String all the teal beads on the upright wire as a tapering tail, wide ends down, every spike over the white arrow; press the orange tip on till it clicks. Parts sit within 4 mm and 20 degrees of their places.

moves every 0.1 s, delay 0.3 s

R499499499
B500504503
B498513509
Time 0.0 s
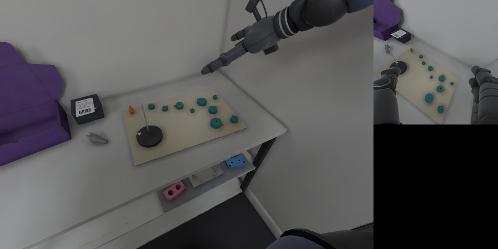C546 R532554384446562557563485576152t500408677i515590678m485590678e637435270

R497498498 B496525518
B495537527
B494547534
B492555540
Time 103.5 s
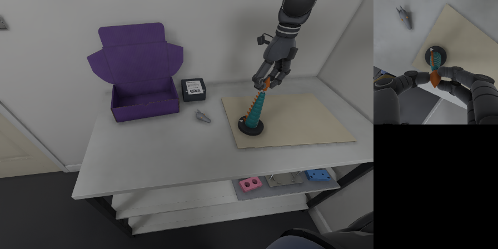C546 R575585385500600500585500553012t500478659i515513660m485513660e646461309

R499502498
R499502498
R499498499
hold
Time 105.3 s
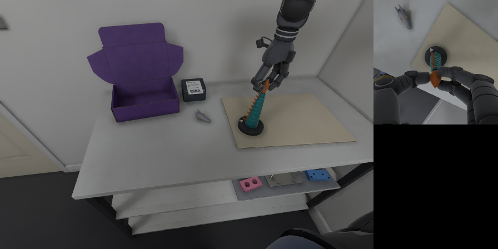C546 R575588385500600500585500553012t500479658i515512660m485513660e646462311

R499507499
R499506498
R499505498499500500500
hold
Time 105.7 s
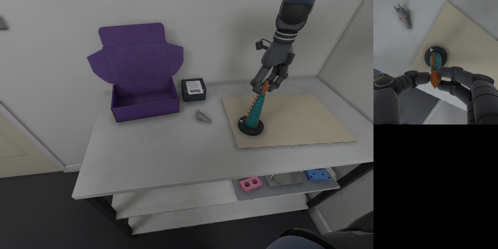C546 R575589385500600500585500553011t500478658i515512659m485513659e646463312

hold
R499502498
R499499498
R499497499
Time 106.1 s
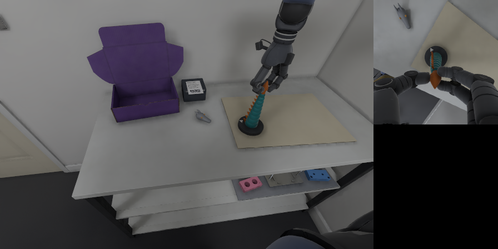C546 R575589385500600499585501553011t500478658i515512659m485513659e646463312

R499497499
R499497498
hold
hold
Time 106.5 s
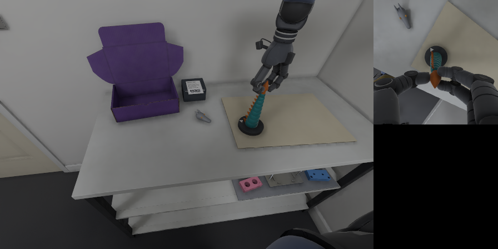C546 R575589385500600499585501553012t500478659i515512660m485513660e646462311

R499499499
Rt500506497i500496498m500495498
Rt500502499i500498499m500498499
Rt500499500i500501500m500501500
Rt500498500i500502500m500502500
Rt500497500i500504500m500503500
Rt500496500i500505500m500504500
Ri500509500m500508500
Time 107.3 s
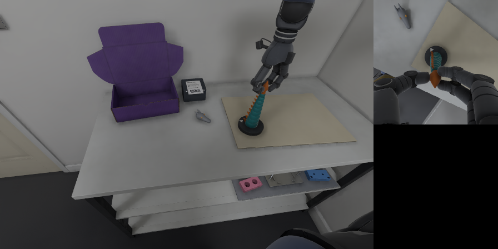C546 R575589385500600499585501553014t500477659i515513660m485514661e646462311

R499499498t500500499i500507500
Rt500503500i500504500m500503500
hold
R499498499t500498500i500504500m500504500
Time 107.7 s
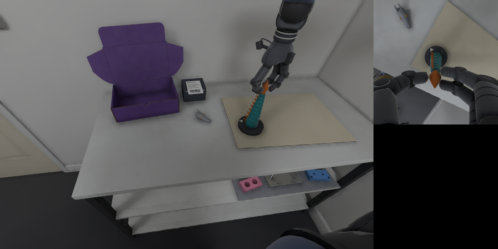C546 R575589385500600499585501553024t500473659i515520660m485520660e646462311

R499493499t500489502i500512500m500512500
R499485499t500489501i500511500
R498474499501500500500
R495465499502500500500
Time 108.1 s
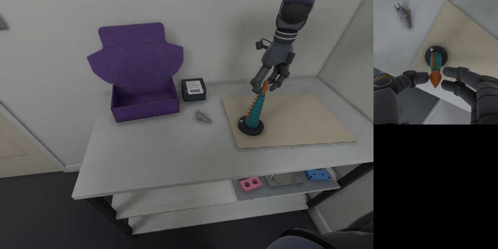C546 R575589384500600499585501553027t500474659i515524660m485524660e646462311

R484465500507500499500t500499499e496488489
R471470501512500498500t500500499e492487493
R459477502516500497500e486485497
R453481503519500497500e481484501
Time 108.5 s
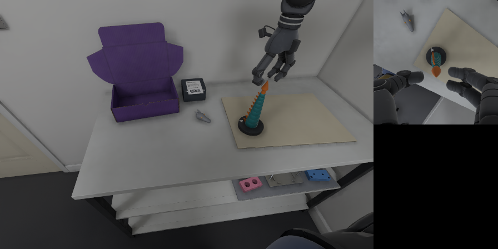C546 R573577385500600502585499553046t500465660i515533660m485533661e645458307

R453483503519500498500e485494510
R459485502517500499500e493505518
R471490501513500500500e497509517
R483494501508500500500e499507512
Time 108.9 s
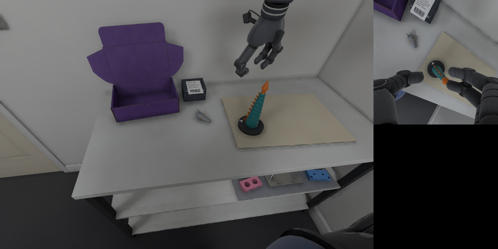C546 R556568387505596526584482551046t500465659i515534660m485534661e638450305

R492496499e501506506
hold
hold
hold
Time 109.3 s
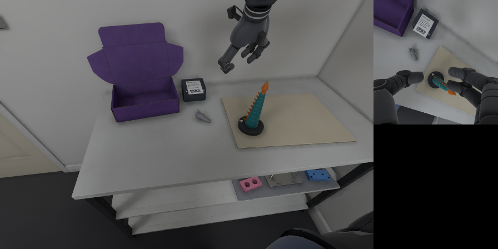C546 R546564389506591541584473547046t500465659i515534660m485534660e634451311

hold
hold
hold
hold
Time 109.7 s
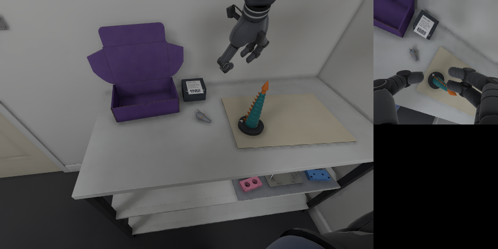C546 R545564388506591541584474547046t500465659i515534660m485534660e634451312

hold
hold
hold
hold
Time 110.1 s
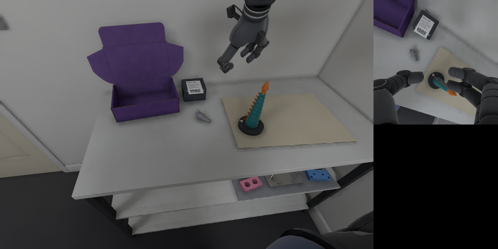C546 R545564388506591541584474547046t500465659i515534660m485534660e634451312

done
